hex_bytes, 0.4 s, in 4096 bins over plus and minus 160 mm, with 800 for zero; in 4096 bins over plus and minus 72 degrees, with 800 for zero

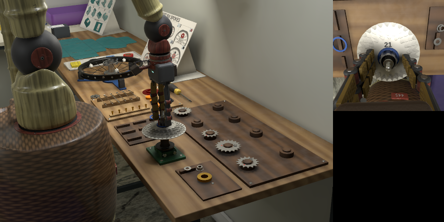R -41 551 1297, 0 100 0, 41 0 -91, 53. Camera 1487, -2 38 92, 100 6 0

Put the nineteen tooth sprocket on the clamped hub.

8FB88A58D80080686350C
